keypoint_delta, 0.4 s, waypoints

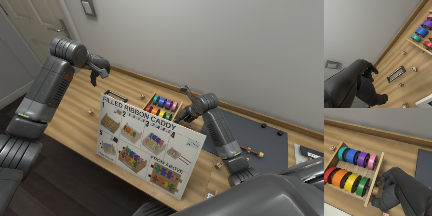R 73 610 425, -62 76 -18, 38 50 78, 21, tips 15 22 124, 15 72 125, 6 43 72, -10 42 63, -21 40 57. L -266 409 509, -31 94 15, -44 0 -90, 42, tips 15 -8 124, 15 -86 125, 6 -44 75, -10 -40 66, -21 -39 60. Base. Head -20 50. Camera 669, 0 77 64, 100 0 0

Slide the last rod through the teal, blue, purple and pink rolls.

R505493497499497497503502504t500500500i500500500m499501502r500499502l501499502 L500500500498500496502500504t500500500i500500500m500500500r500499500l500500500 B500500500
